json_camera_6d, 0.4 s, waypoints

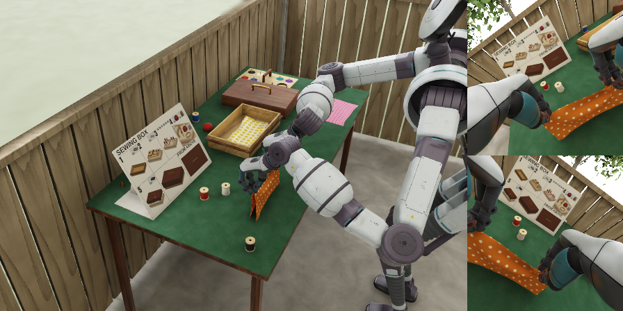R 153 37 1749, -3 82 57, -89 -28 36, 0, tips 21 42 153, 31 60 154, 6 57 153. L 72 118 1600, 0 80 60, 89 27 -36, 0, tips 20 -51 153, 31 -62 154, 6 -61 154. Base. Camera 1158, 1 -81 -58
{"right": {"position": [0.153, 0.037, 1.749], "rotation": [-0.452, 0.499, -0.739, -0.892, -0.276, 0.359], "gripper": 0.000, "thumb": [0.021, 0.042, 0.153], "index": [0.031, 0.060, 0.154], "middle": [0.006, 0.057, 0.153]}, "left": {"position": [0.072, 0.118, 1.600], "rotation": [0.447, -0.536, 0.716, 0.894, 0.265, -0.360], "gripper": 0.000, "thumb": [0.020, -0.051, 0.153], "index": [0.031, -0.062, 0.154], "middle": [0.006, -0.061, 0.154]}, "base": [0.000, 0.000, 0.000]}

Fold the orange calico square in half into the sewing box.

{"right": {"position": [0.153, 0.007, 1.751], "rotation": [-0.459, 0.509, -0.728, -0.888, -0.280, 0.364], "gripper": 0.000, "thumb": [0.023, 0.061, 0.146], "index": [0.029, 0.047, 0.148], "middle": [0.006, 0.053, 0.151]}, "left": {"position": [0.073, 0.096, 1.606], "rotation": [0.448, -0.542, 0.711, 0.894, 0.268, -0.358], "gripper": 0.000, "thumb": [0.024, -0.073, 0.145], "index": [0.029, -0.047, 0.148], "middle": [0.006, -0.056, 0.151]}, "base": [0.000, 0.000, 0.000]}
